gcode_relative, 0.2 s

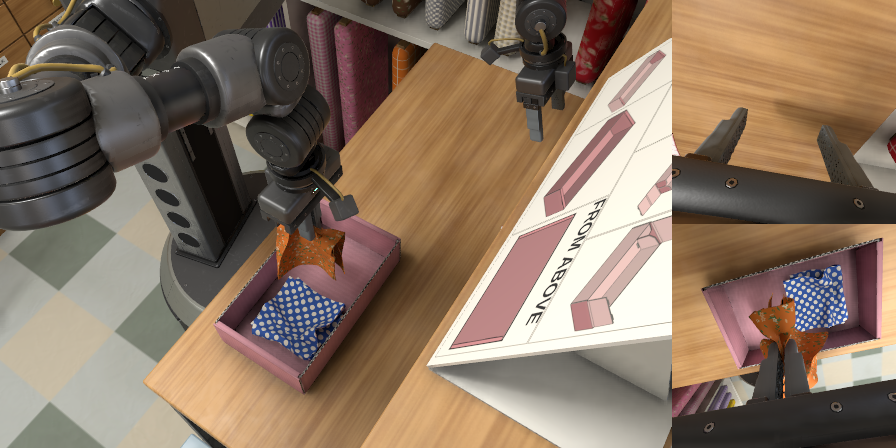R 382 -307 180, 0 1 -100, -22 -98 -1, 4. L 637 93 79, 25 -6 -97, 22 98 0, 75. Base. Camera 647 -710 887, -27 49 -83, 92 38 -8

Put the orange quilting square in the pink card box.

T1 G91 G1 X-3.8 Y-17.7 Z-8.6 A0.0 B0.0 C0.0 S0.0
